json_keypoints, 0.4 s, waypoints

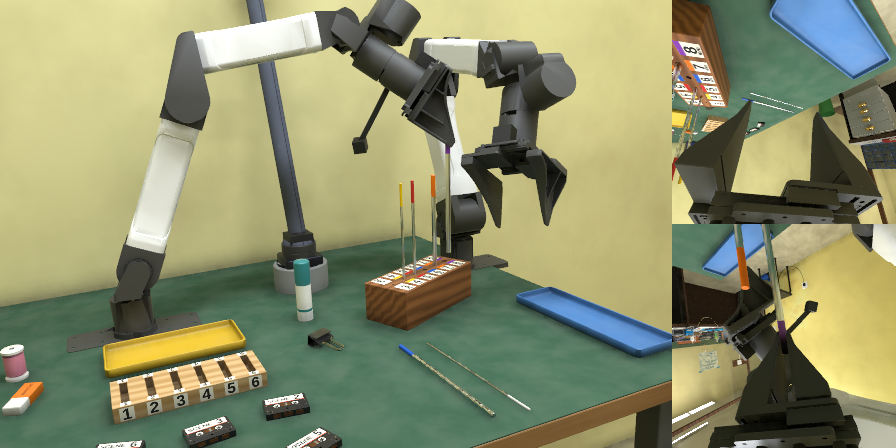R 181 204 1041, 42 70 -59, -87 50 -3, 7. L 295 259 925, 35 -39 -85, 88 45 15, 73. Camera 987 -324 1137, -90 37 -23, 39 92 -6
{"right": {"points": [131.0, 120.4, 1111.4, 192.6, 197.2, 1041.5, 169.1, 210.7, 1040.8]}, "left": {"points": [253.2, 306.1, 1027.1, 335.8, 280.1, 931.9, 254.3, 238.0, 918.0]}}

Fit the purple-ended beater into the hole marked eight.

{"right": {"points": [130.4, 115.8, 1103.3, 184.5, 195.6, 1031.0, 166.8, 204.9, 1030.8]}, "left": {"points": [253.3, 306.0, 1027.1, 335.9, 280.1, 932.0, 254.5, 237.9, 918.0]}}
